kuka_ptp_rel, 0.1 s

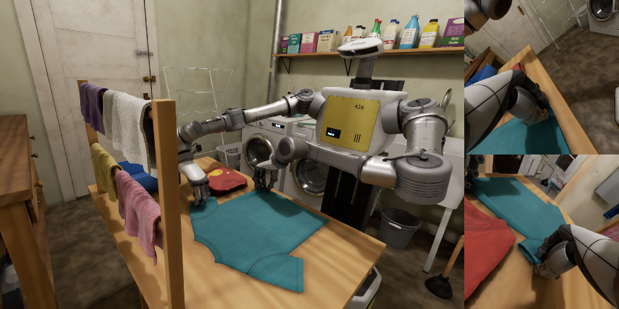R joints 65 40 -50 60 106 -76 -67, 749 -197 818, 0 5 -100, -1 100 5, 11, tips 16 35 135, 25 63 135, 6 62 135, -11 61 131. L joints 70 31 -78 117 65 -52 12, 479 -121 817, 0 0 -100, -1 100 0, 8, tips 16 -37 134, 25 -61 136, 6 -61 135, -11 -61 131. Torso joints 635. Base. Camera 1122 397 1252, -62 -71 -34, -76 65 4

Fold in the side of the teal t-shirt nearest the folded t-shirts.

R: PTP_REL {A1 -0.09, A2 -0.01, A3 0.07, A4 0.22, A5 -0.01, A6 0.24, A7 0.05}
R: GRIP(0.0)
R: SET_index({index_x 0.0, index_y -1.0, index_z 0.0})
R: SET_middle({middle_x 0.0, middle_y -1.4, middle_z 0.0})
R: SET_ring({ring_x 0.0, ring_y -1.5, ring_z 0.0})
L: PTP_REL {A1 -0.02, A2 0.18, A3 0.02, A4 0.11, A5 0.06, A6 0.01, A7 -0.08}
L: GRIP(0.0)
L: SET_thumb({thumb_x 0.2, thumb_y -1.4, thumb_z 0.0})
L: SET_index({index_x 0.0, index_y 2.4, index_z 0.1})
L: SET_middle({middle_x 0.0, middle_y 1.4, middle_z 0.1})
L: SET_ring({ring_x 0.0, ring_y 1.5, ring_z 0.0})
